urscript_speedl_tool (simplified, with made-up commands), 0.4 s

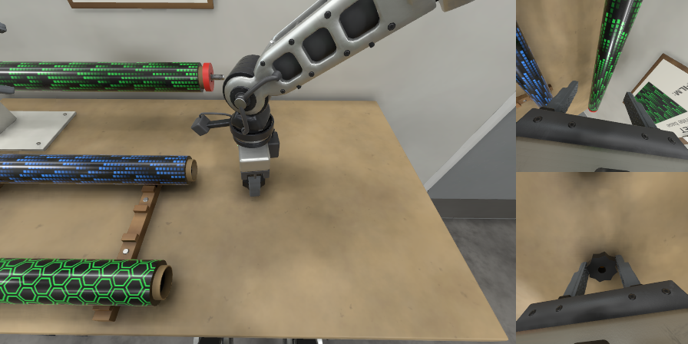R -9 369 280, 0 100 0, -10 0 100, 49. L -413 162 364, 44 61 65, 2 -74 68, 84. Base. Head 0 51. Camera 389, 0 78 63, 100 0 0

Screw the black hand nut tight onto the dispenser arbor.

right: speedl(in_tool([0.000, 0.000, -0.014, 0.00, 0.00, 0.02]), a=5)
right: rq_move(160)
left: speedl(in_tool([0.000, 0.000, 0.000, 0.00, 0.00, 0.00]), a=5)
left: rq_move(61)
set_base([0.000, 0.000, 0.000])
set_head([0.00, 0.00])
